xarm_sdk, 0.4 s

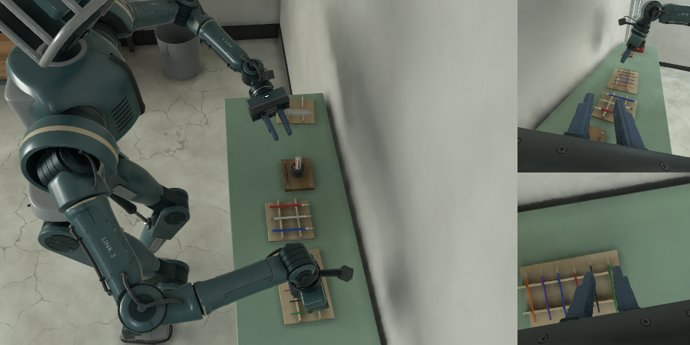R 547 -396 71, 33 4 -94, 10 -100 -1, 24. L 499 34 166, 31 -92 -23, -95 -28 -15, 28. Base. Camera 374 -865 1154, 4 61 -79, 100 -8 0
right.set_servo_cartesian([546.9, -396.0, 71.4, -179.7, -19.1, 5.4])
right.set_gripper_position(188)
left.set_servo_cartesian([499.4, 33.9, 165.7, -147.4, -74.0, -104.9])
left.set_gripper_position(213)
base.move(0.0, 0.0, 0.0)

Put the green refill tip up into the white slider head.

right.set_servo_cartesian([552.4, -405.1, 53.8, -180.2, -18.4, 3.7])
left.set_servo_cartesian([513.8, 57.9, 176.1, -161.3, -61.5, -99.3])
base.move(-0.1, 0.1, 0.0)
